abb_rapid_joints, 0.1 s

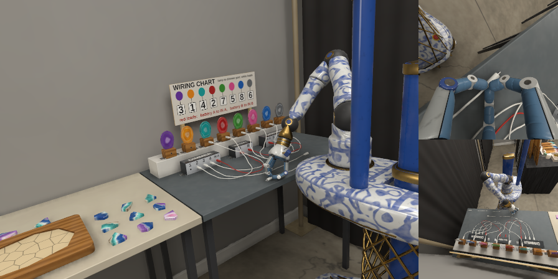R joints 54 54 54 140 -40 13 -2, 341 120 830, -2 55 -84, 86 43 26, 4, tips 0 -10 132, 9 5 130, -8 7 132. Torso joints 542. Base. Camera -491 943 1347, 81 -52 -26, -56 -82 -11
MoveAbsJ [53.9,53.6,54.3,140.3,-40.0,13.2,-1.8], vmax, fine, tool0;
g_MoveTo 4.1;
Set_thumb [0.0,-10.1,132.3];
Set_index [8.7,5.1,129.7];
Set_middle [-7.6,6.5,132.4];
Set_torso [542.1];
Set_base [0.0,0.0,0.0];

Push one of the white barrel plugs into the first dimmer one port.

MoveAbsJ [57.4,52.8,58.2,140.9,-38.5,16.0,-2.6], vmax, fine, tool0;
g_MoveTo 0.0;
Set_thumb [0.0,-6.2,129.8];
Set_index [6.0,3.5,129.0];
Set_middle [-2.1,1.0,127.9];
Set_base [-0.1,0.0,0.0];
